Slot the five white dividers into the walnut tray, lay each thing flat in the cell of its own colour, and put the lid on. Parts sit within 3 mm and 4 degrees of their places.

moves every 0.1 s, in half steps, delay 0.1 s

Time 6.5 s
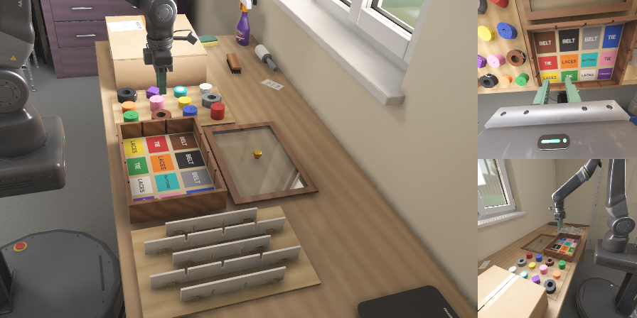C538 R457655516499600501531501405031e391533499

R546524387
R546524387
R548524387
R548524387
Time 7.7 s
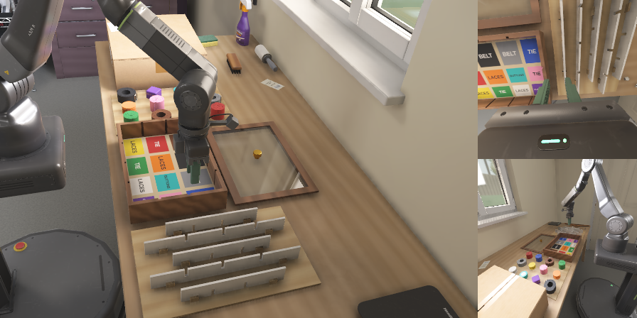C538 R486671443499600501530501405031e425549471

R523512440
R513506462
R506500483
R501500496
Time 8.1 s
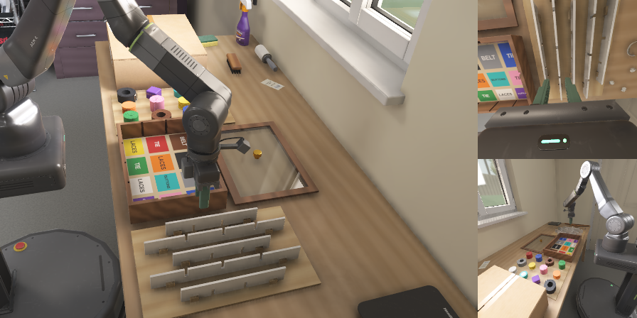C538 R492675429499600500530500405031e431555464

hold
hold
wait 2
R497496501
R495496502
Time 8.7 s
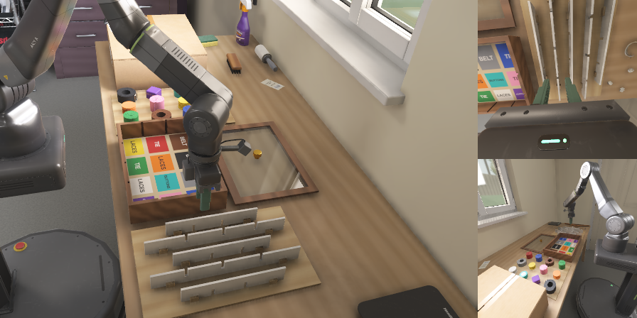C538 R492675428500600500530500405031e431556463

R495496502
hold
hold
R507516505
R516536508
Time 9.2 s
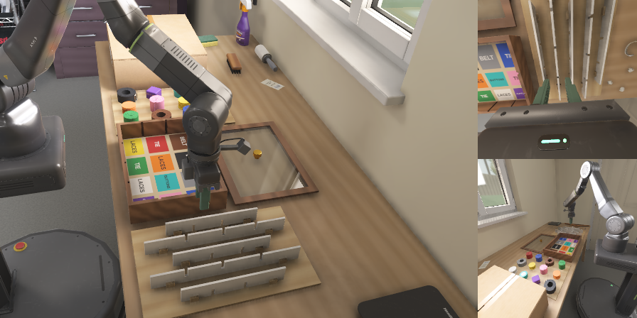C538 R492674428500600500530500405031e431555463

R528560512
R535576514
R533588514
R528588512
